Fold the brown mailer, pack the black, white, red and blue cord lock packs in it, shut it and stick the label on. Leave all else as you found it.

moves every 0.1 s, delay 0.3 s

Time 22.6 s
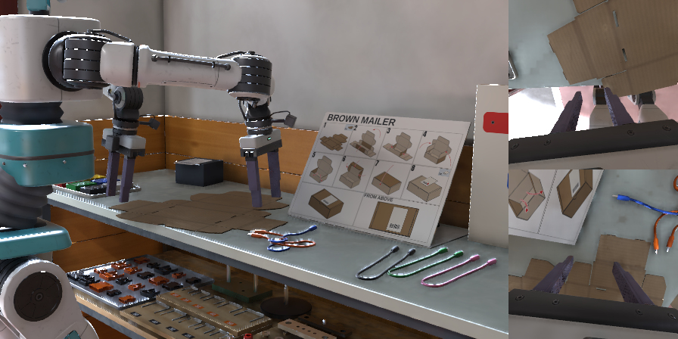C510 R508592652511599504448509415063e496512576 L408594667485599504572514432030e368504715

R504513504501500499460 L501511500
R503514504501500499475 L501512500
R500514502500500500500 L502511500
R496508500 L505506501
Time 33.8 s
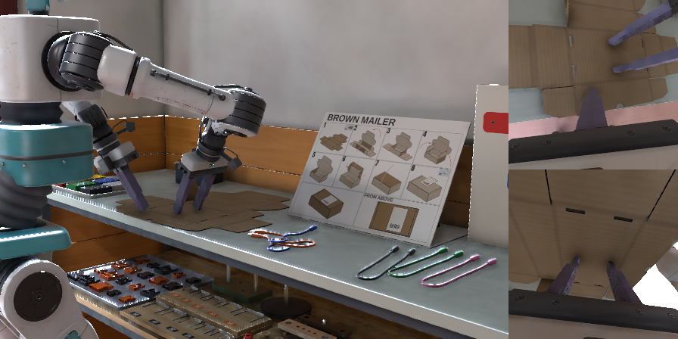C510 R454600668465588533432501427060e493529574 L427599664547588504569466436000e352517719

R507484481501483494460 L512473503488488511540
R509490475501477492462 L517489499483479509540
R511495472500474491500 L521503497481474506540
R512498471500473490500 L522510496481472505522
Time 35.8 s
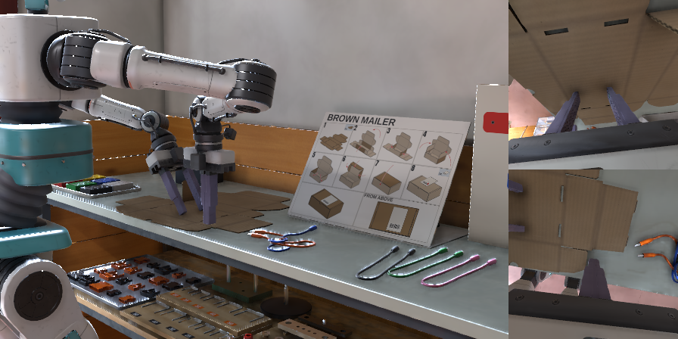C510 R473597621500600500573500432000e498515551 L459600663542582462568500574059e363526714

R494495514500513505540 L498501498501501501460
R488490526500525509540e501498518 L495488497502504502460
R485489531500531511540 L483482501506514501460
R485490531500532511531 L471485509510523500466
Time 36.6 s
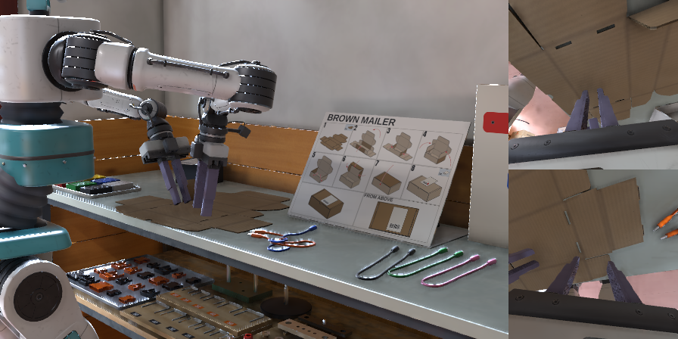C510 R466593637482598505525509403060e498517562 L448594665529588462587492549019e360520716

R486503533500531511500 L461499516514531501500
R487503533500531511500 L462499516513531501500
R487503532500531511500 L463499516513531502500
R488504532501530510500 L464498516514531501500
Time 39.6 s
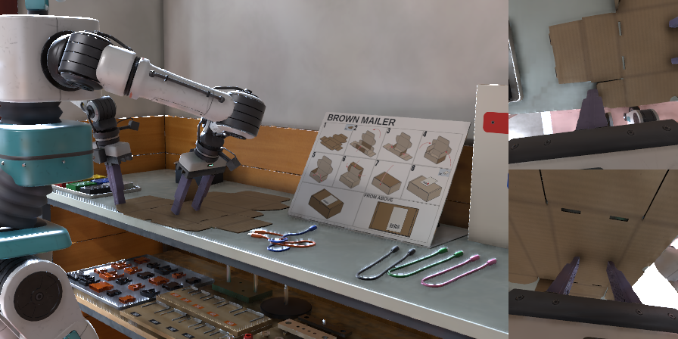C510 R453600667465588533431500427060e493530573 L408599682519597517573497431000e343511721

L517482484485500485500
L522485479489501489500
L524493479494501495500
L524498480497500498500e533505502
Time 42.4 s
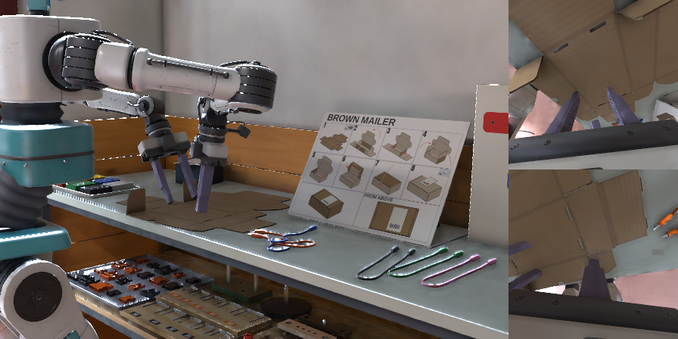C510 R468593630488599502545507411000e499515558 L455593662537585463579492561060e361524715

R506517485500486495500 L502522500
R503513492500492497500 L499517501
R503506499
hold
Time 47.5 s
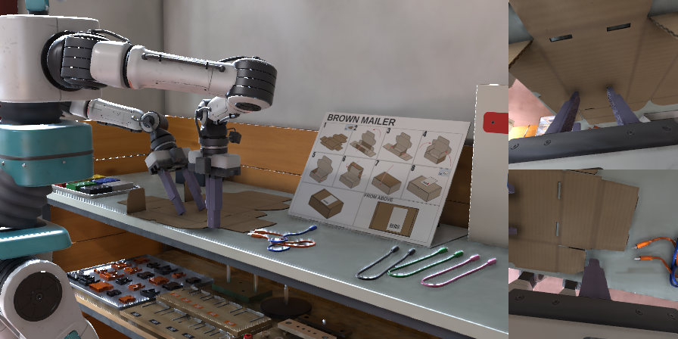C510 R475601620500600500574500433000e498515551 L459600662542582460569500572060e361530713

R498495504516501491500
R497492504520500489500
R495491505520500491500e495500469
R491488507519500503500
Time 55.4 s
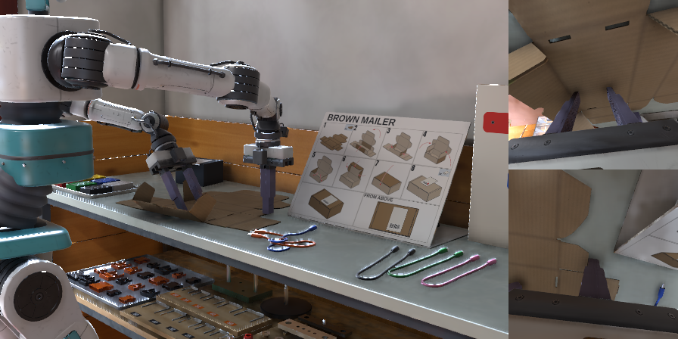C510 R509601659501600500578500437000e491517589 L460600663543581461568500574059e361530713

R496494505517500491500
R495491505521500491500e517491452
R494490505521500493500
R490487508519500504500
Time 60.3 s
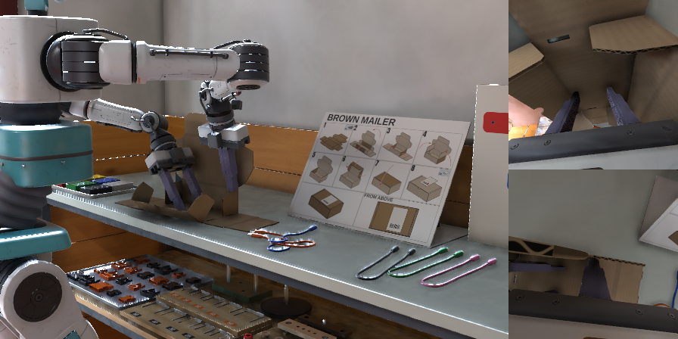C510 R486585662515596522579502439000e497506577 L459600662542582460569500573060e361530713

L473465507506499508500e492468509
L457480510511498513500
L447493512515497517500
L445502513516496520500
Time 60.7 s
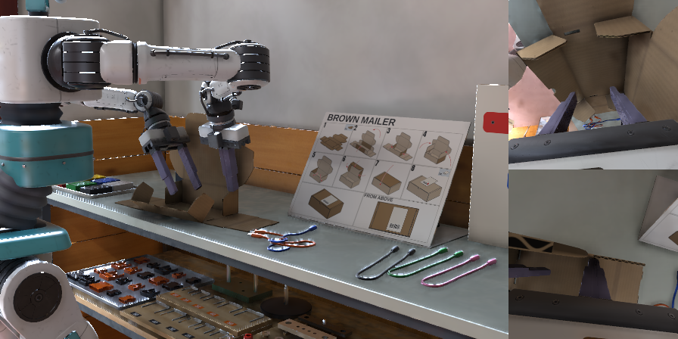C510 R486585662514597522579502439000e497505577 L452582664539585464568500573072e356518718

L458512513516497519500
L475520513514498517500
L494520514510499513500
L507514516505500507500
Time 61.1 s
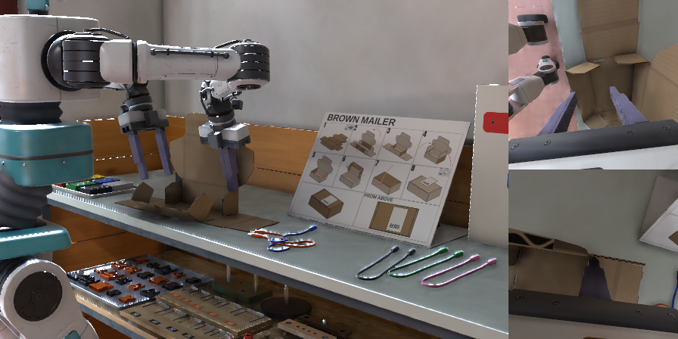C510 R486585662514596522579502439000e497505577 L430579669518597486564499577072e356508719

L513507517502501503500
L516502519
L517501520500500500500
L516503520
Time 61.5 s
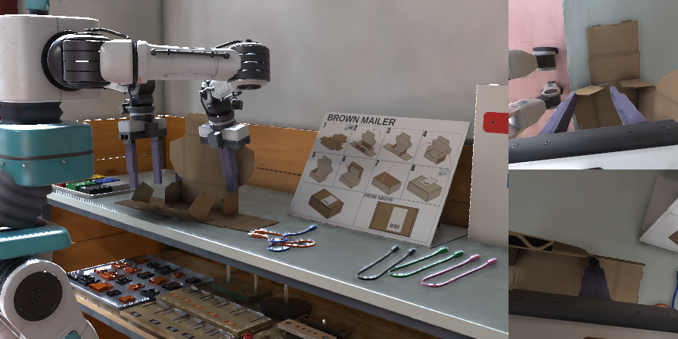C510 R486585662514597522579502439000e497505577 L428586675502600498563500577073e364508717

L514508517499500498500
R501507498 L512514515498500495500
R502497491498500501500 L507517510492500488500
R506488482497500502500 L502518505488499483500
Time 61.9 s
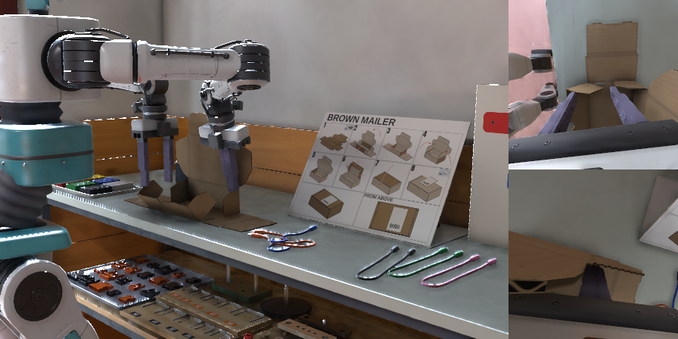C510 R486585663515596522579502439000e497505577 L435585683501600497563501577074e366508716

R517489469494500504500 L497518502493499487500
R528498456491501506500
R535505450490502507500 L498520500
R534507452489501507500
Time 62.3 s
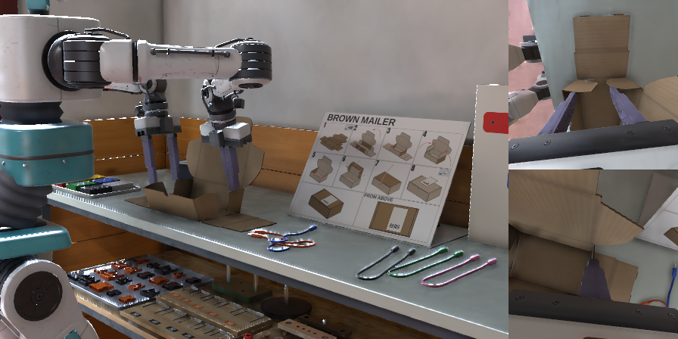C510 R487583658514597520579502439000e498504574 L438584686516597484563503577073e356511719

R529515460491501506500
R524525469494501504500
R518533479496500502500 L497520501503500499500
R512534489
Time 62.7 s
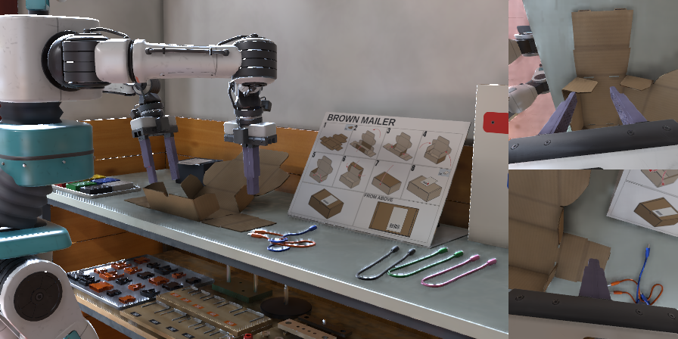C510 R500583637504600506578501437000e499503560 L438584685520596481563502577072e353512719

R506522496
hold
R501501501
hold
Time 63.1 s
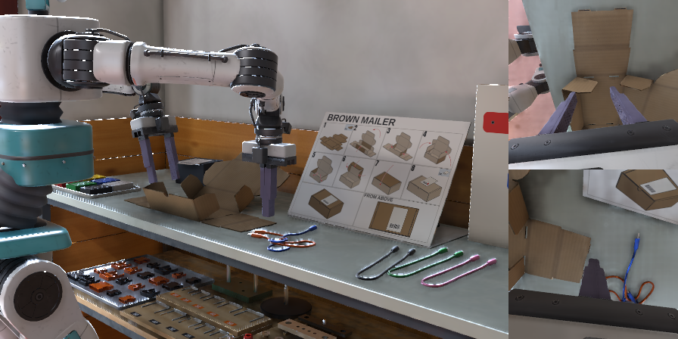C510 R509597626500600500578500437000e499509555 L438584685520596481563502577073e353512719

R500498503499501501500
R496483516497503502500 L497519502504500498500
R491466529495505504500 L497519502505500497500e494502501
R488460535495505505500 L496519501505500497500
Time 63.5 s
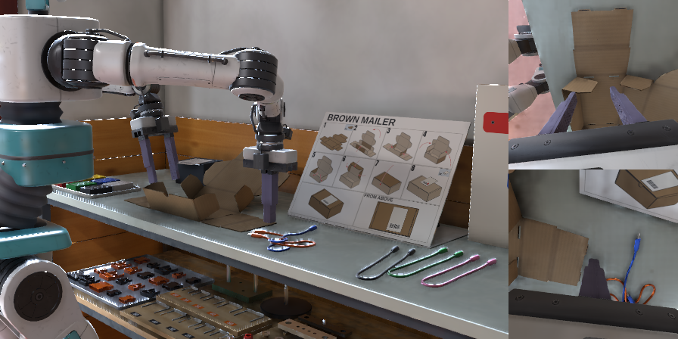C510 R509598626500600500578500437000e499509556 L438584685520596481563502577072e353512719

R488462535495505505500e494483542 L495518501505500497500e495505500
R486470538495505504500 L496518501506500497500
R484479542496504503500 L496518501506500497500
R483491543 L496518501505500497500
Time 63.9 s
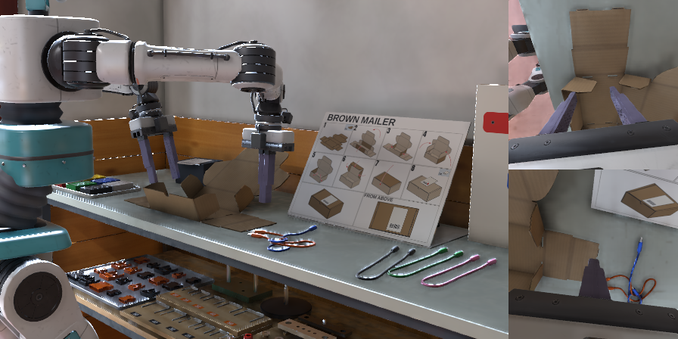C510 R504583638494600494573501432000e498503572 L438583685523596484563498577072e351511720

R483501542 L496519501505500497500
R486512534 L495518501505500497500
R491518524 L495518501505500498500
R496518513
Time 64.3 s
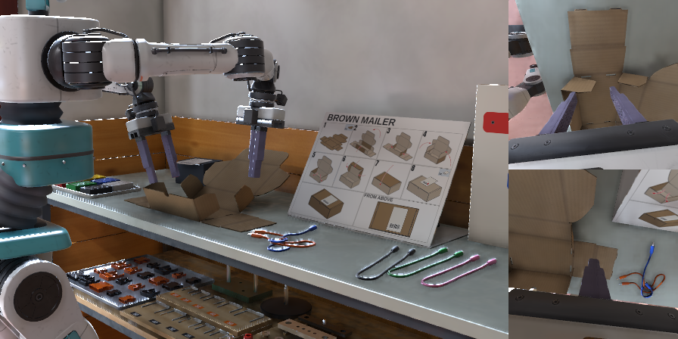C510 R497575656490599490570500428000e491502592 L438583685528595488563492577072e349511720

R499514504
R496508499502500498500
R491504496503500497500
R488504494503500497500
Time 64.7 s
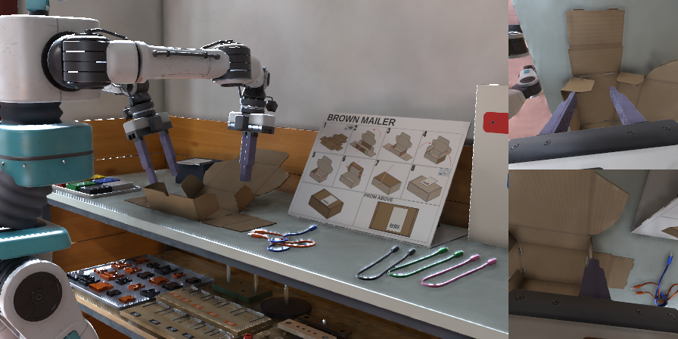C510 R493581665490599490570500428000e487506599 L438583685530595491563487577072e349511720

R487505494503500497500
R486507493504500496500
R487508492504500496500
R488510491504500497500
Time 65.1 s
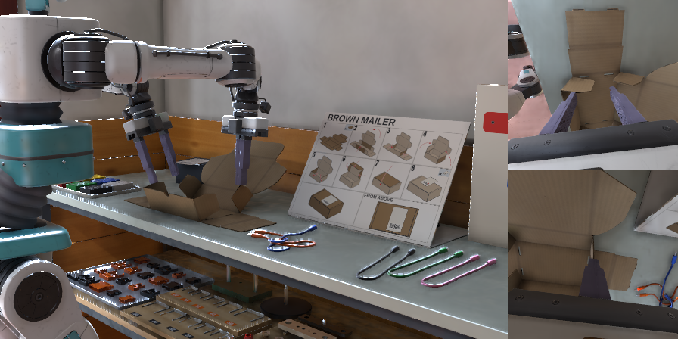C510 R490582663494600494570500428000e490505594 L438583685531595491563487577071e349511720

R489511491504500496500
R490512491504500496500
R491513491504500496500
R493514491503500496500
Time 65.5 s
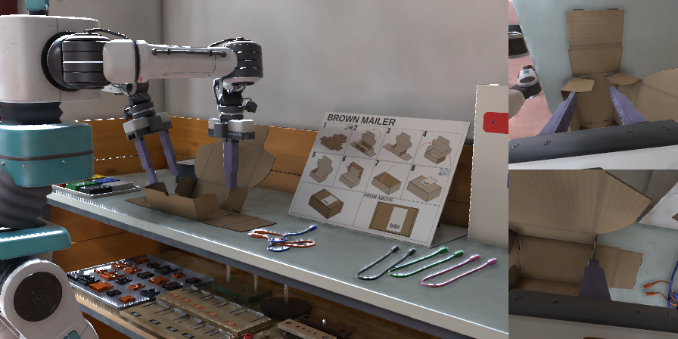C510 R483584659501600502570500428000e494504585 L438583685531595491563487577071e349511720

R495514493503500497500
R498510496
R501507499500500500500
hold
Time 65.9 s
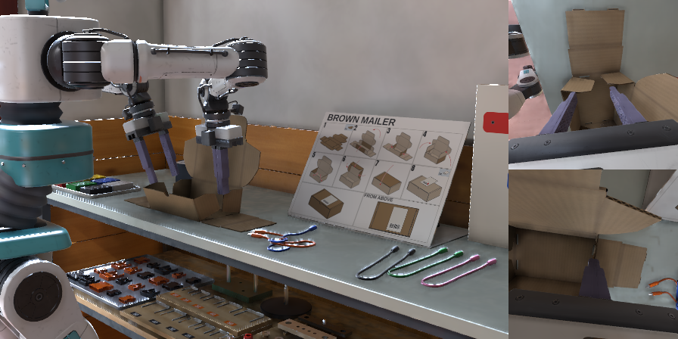C510 R479587656509599508570500428000e496504580 L438582685531595491563487577072e349511720

R502505501
L496520502
L498519504502501501500
L501519507502502501500
L502519509502503501500
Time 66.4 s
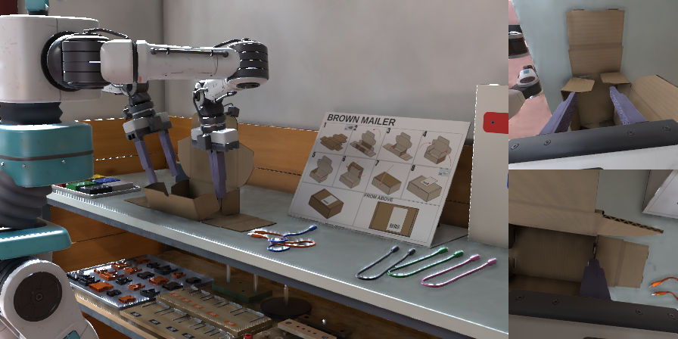C510 R478588655509599510570500428000e496505580 L438583685531595491563487577072e349511720

L502518508502503502500
L501517508502503502500
L501517509502503502500
L499519507497502506500
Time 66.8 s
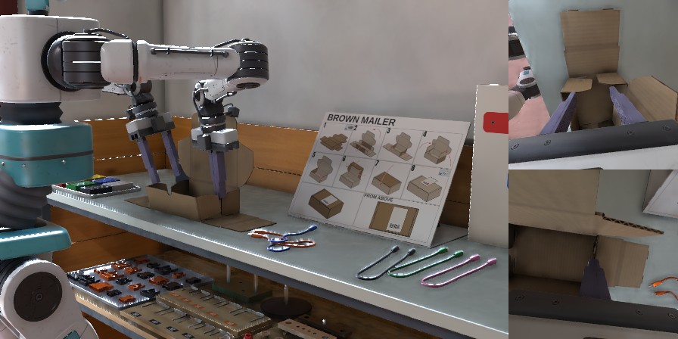C510 R478588655509599510570500428000e496505580 L440583688530595490565488575071e351511720

R503503501 L497519503493501510500
R504493500e501492499 L496516500495501507500
R507483497
R515483486498500501500
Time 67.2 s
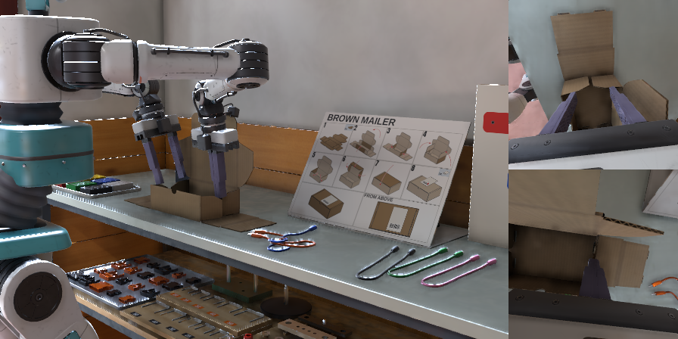C510 R478588655509599509570500428000e496505580 L442585691523596484567496574071e355512719

R525490473497500503500
R532496465496500504500
R534500463496500504500
R534505464496500504500 L495513498
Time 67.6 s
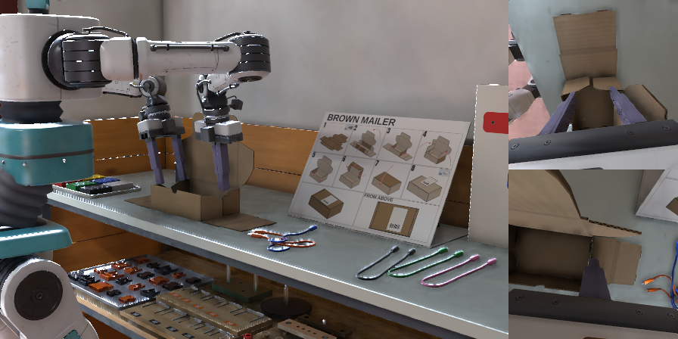C510 R483582650508599508570500428000e498501572 L442586691520596481567500574072e355512719

R532510465496500504500
R525519473497500503500
R518527481498500501500
R512531488
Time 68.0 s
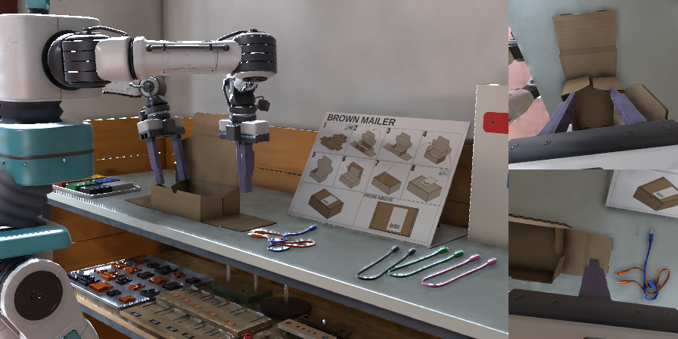C510 R496582636503600503570500428000e499501560 L442586691520596482567500574072e355512719

R508530492
R504519496
hold
R501501501
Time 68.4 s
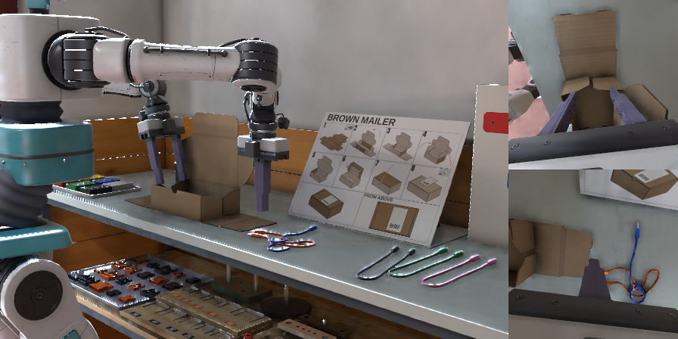C510 R505594626500600500570500428000e499507554 L442586691520596482567500574072e355512719

hold
R500502501 L495513498500501502516
R499510501 L494514496
R498518502 L494514494
R497513503e500503506
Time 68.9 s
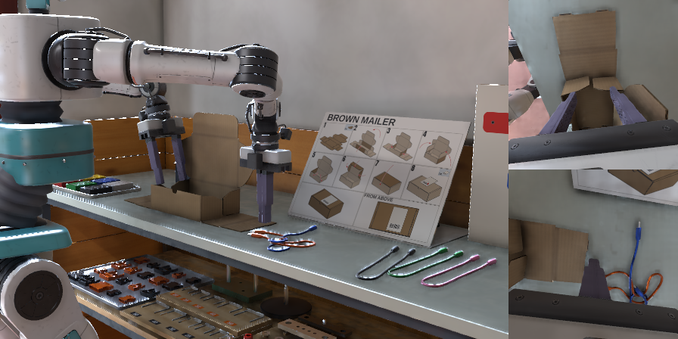C510 R506598625500600500570500428000e499508554 L442586691520596482567500574072e356512719

R496504504e500499506 L494514494
R495502506e500501505
R495502506e500501505
R495499506500500501500
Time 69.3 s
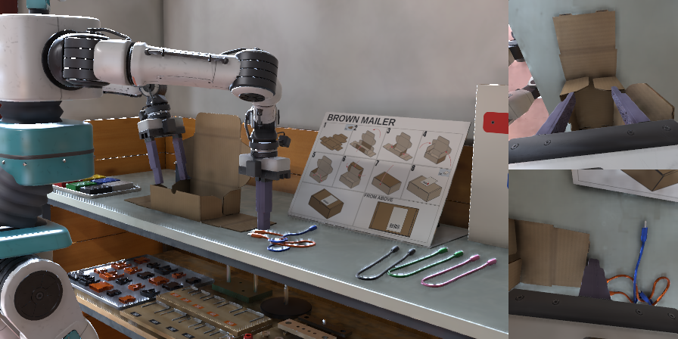C510 R505602626500600500570500428000e499509556 L442585691520596482567500574087e356511719

R496495505
R495489505
R495486505
R499492502
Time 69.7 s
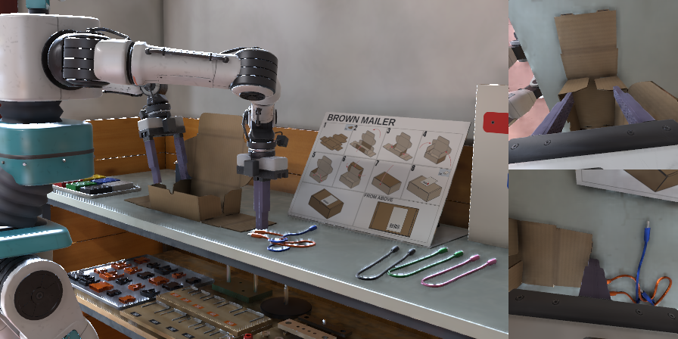C510 R504602626501600499569499428000e499509557 L442585690519596481568501573087e356512719

R504501497
R505509496
R503514498
R501510499
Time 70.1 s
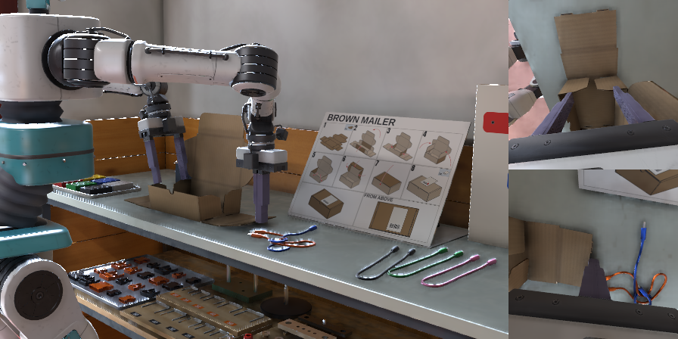C510 R504598627500600499570499428000e499508556 L442585690519596481568501574087e356512719

hold
hold
hold
hold
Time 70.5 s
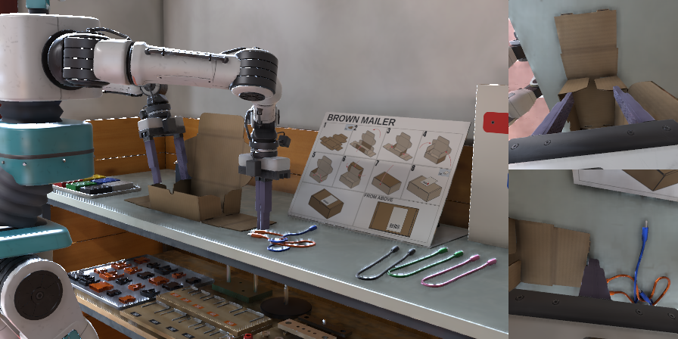C510 R505602626500600500570500428000e499509556 L442585690519596481568502574087e356512719

R501500501
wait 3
R498501502
R496501504
R496501505
R497500504
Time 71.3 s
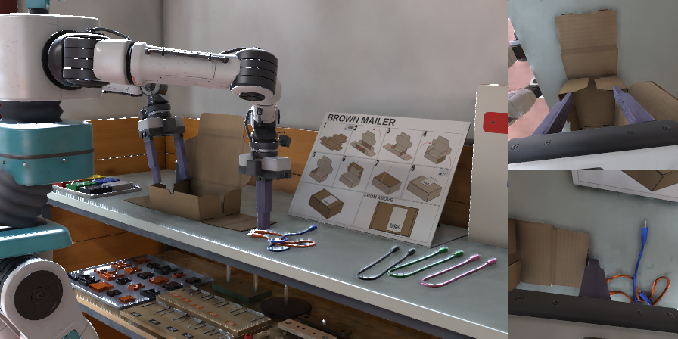C510 R505602626500600500570500428000e499509556 L442585690519596481568502574087e356512719

R497498504
R497495504
R496491505
R496489505
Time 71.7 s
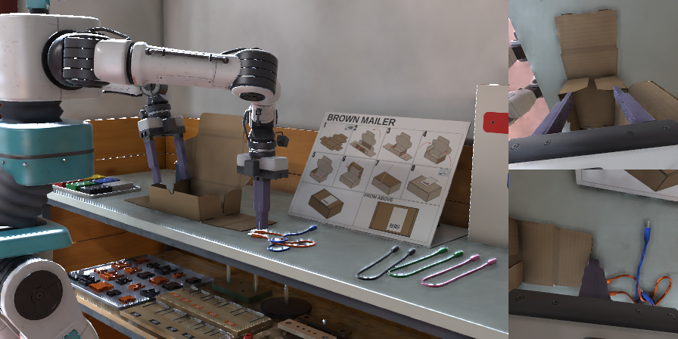C510 R504602626500600499569499428000e499509557 L442585690519596481568502573087e356512719

R496493504
hold
hold
R495499504510500510500
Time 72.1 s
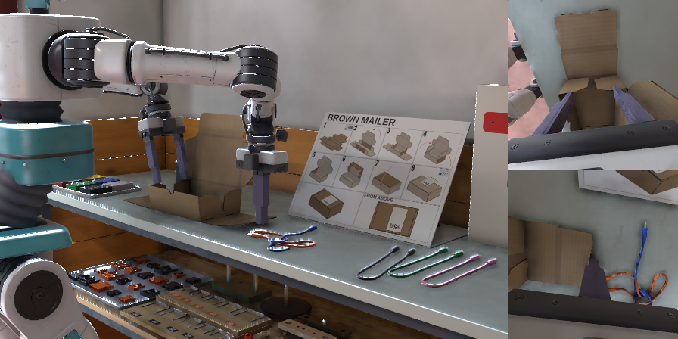C510 R504598627501600499570499428000e499508557 L442585690519596481568502574087e356512719

R493497506521500518500
R492494508527502517500
R489492511527503512500
R484493516519503507500
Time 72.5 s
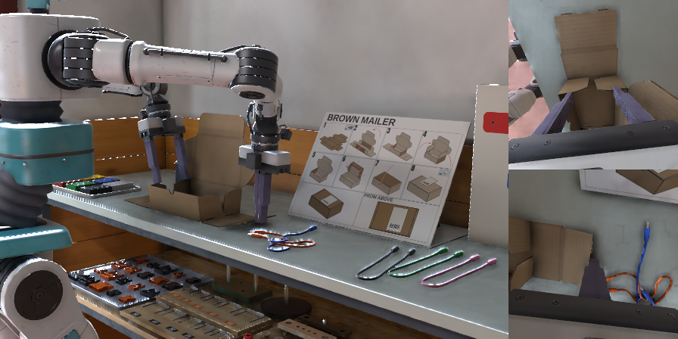C510 R503597627492599509569512429000e499508553 L442585690519596481568502574087e356512719

R481497520
R481503521495497503500e507499528
R484504517487494504500
R487493514489496503500
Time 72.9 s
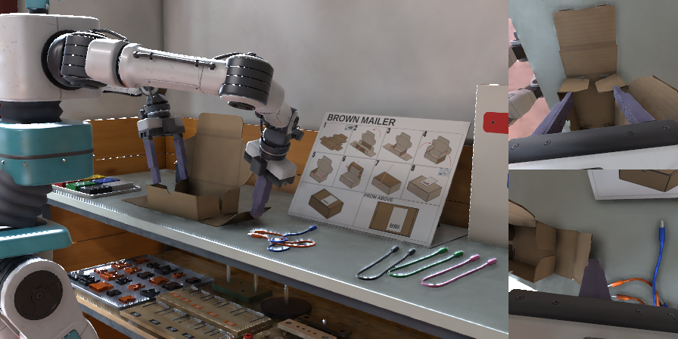C510 R498594632479589540563544435000e496512536 L442585690519596481568501574087e356512719

R488482513
R488479514499500499500
R486480516499500498500
R484483518498500498500 L495517497500500501500
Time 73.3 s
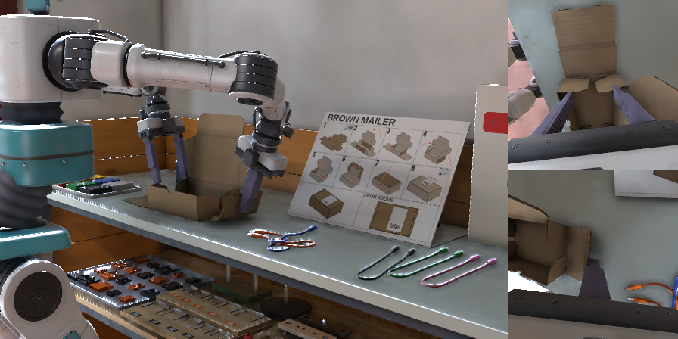C510 R492591638474593526565537433000e499510549 L442585690520596481568501574087e356512719

R484486518497500497500
R483489519496500496500
R482491520495500496500
R482495520494500495500
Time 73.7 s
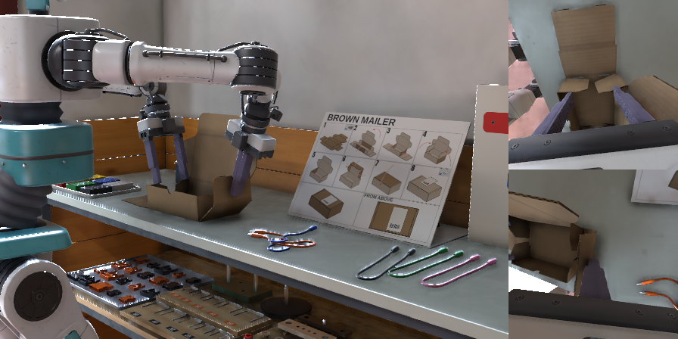C510 R487583644477594524566533432000e499507553 L442585690520596481568501574087e356512719

R483498520494500494500
R483502520493500493500
R484504518493500493500e491492537
R490503512496500496500e493494524
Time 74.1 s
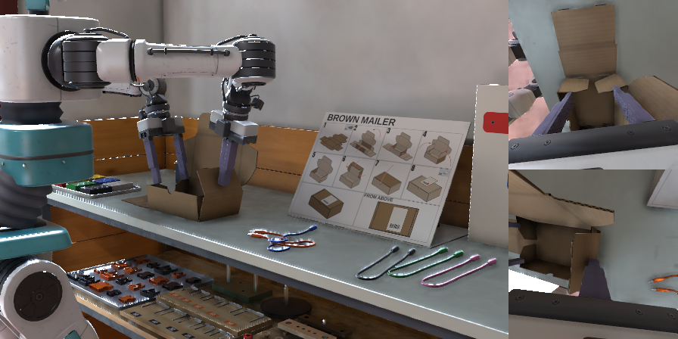C510 R478579653485598515568521430000e498502570 L442585690520596481568501574087e356512719

Re497496509
hold
hold
R504502498501500501540 L494517498500500501482
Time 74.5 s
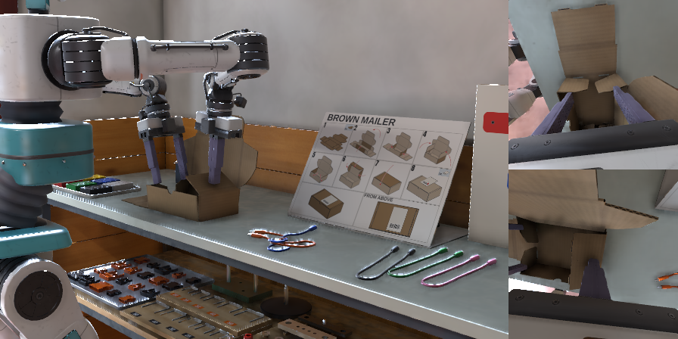C510 R473580657492599508569511429000e495500580 L442585690520596481568501574087e356512719

R508503493501500501540
R511504490500500500540
R510506491499500499540
R502507499496500496528
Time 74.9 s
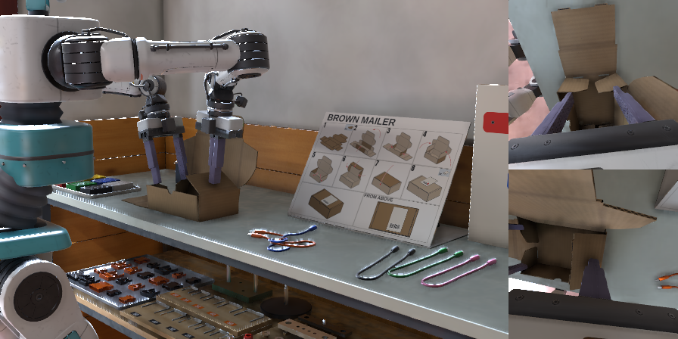C510 R475579656491599509569513429001e496500578 L442585690520596481567501574087e355512719

R493508507493499493500
R491513510494499494500
R494518508496500497500 L496515499
R499520505
